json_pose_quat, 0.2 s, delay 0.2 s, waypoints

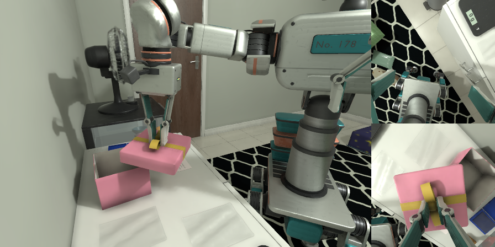R 557 -469 175, 0 -6 -100, 13 -99 6, 17. L 495 -29 264, 0 0 -100, 0 -100 0, 144. Camera 928 -241 386, -86 -35 -38, -37 93 -2
{"right": {"position": [0.557, -0.469, 0.175], "rotation": [0.029, 0.997, 0.066, -0.001], "gripper": 0.017}, "left": {"position": [0.495, -0.029, 0.264], "rotation": [0.001, 1.000, 0.002, 0.000], "gripper": 0.144}}

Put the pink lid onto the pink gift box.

{"right": {"position": [0.567, -0.510, 0.173], "rotation": [0.035, 0.931, 0.364, -0.011], "gripper": 0.014}}
